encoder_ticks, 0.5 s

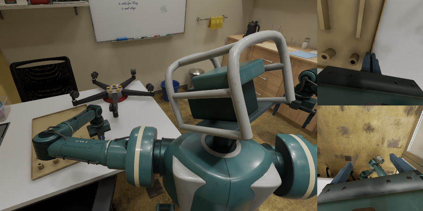R joints 113 80 -89 109 -78 111 -104, 368 -401 232, 1 0 -100, -70 -72 -1, 110. L joints 67 89 -80 97 89 -77 44, 365 513 17, 0 -1 -100, 58 -81 1, 4. Torso joints 244. Base. Camera -311 128 733, 83 8 -56, 9 -100 -1
3331,2955,1040,3290,1159,3307,862,110,2810,3063,1136,3156,3057,1173,2546,4,244,0,0,2048

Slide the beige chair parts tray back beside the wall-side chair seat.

3332,2955,1040,3290,1159,3307,863,110,2790,3089,1144,3010,3101,1191,2335,0,244,0,0,2048
